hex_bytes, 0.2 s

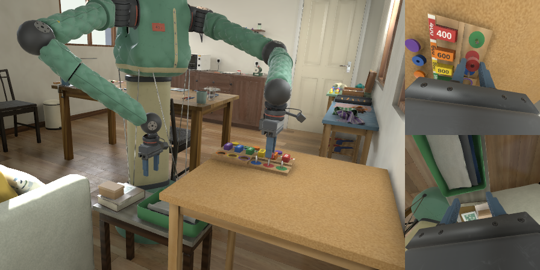R -195 511 1174, 0 100 0, -46 0 -89, 60. L 249 333 961, 0 100 0, -46 0 -89, 29. Base. Camera 1151, 1 28 96, 100 -5 0

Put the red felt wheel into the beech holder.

8008008008008008007527FE80282B800800800C73800800800
